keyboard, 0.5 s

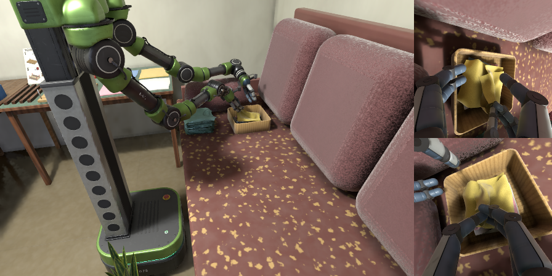R 162 651 1298, 61 79 8, -8 15 -98, 0, tips 0 0 143, 12 1 146, -12 9 146. L 243 626 1361, 41 82 -40, 8 -47 -88, 60, tips 0 39 145, 12 -38 147, -12 -38 146. Base. Camera 1454, -3 55 84, 100 5 0

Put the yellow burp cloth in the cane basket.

L> d3 f9 s26 i9 e7 j6 x20 thumb 0 -10 0 index 0 9 0 middle 0 9 0
